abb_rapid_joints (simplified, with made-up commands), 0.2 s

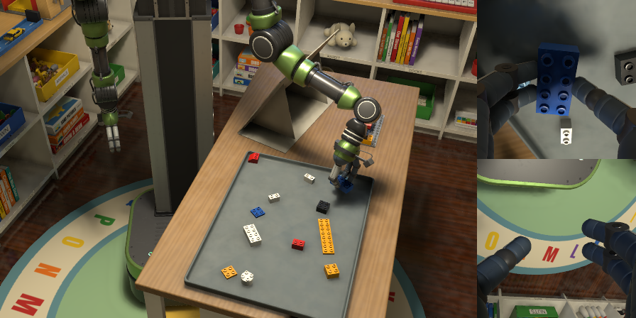R joints -11 -29 30 0 -18 0, -78 -252 627, 38 8 -92, 90 19 39, 45, tips 0 -32 145, 12 30 147, -12 30 147. L joints 53 9 68 39 -88 71, 377 505 844, 0 1 -100, 65 -76 0, 25, tips 0 20 144, 12 -22 146, -12 -22 146. Torso joints 803. Base. Camera 1592 122 1989, -76 4 -65, 5 100 1
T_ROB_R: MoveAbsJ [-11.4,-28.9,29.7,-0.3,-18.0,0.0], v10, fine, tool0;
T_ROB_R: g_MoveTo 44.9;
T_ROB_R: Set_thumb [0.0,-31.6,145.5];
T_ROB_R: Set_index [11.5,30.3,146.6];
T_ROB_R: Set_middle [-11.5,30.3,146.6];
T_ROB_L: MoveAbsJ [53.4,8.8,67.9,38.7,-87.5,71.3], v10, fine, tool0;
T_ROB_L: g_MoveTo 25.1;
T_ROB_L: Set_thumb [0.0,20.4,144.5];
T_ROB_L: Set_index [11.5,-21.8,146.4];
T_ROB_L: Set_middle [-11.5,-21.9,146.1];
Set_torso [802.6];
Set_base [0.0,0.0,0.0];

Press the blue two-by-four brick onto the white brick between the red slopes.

T_ROB_R: g_MoveTo 45.4;
T_ROB_R: Set_thumb [0.0,-32.5,145.2];
T_ROB_R: Set_index [11.5,30.7,146.7];
T_ROB_R: Set_middle [-11.5,30.7,146.7];
T_ROB_L: MoveAbsJ [60.8,8.8,69.6,33.9,-99.0,59.2], v300, fine, tool0;
T_ROB_L: g_MoveTo 10.3;
T_ROB_L: Set_thumb [0.0,-5.9,132.1];
T_ROB_L: Set_index [11.5,1.2,137.7];
T_ROB_L: Set_middle [-11.5,0.0,138.2];
Set_base [-0.1,0.0,0.0];
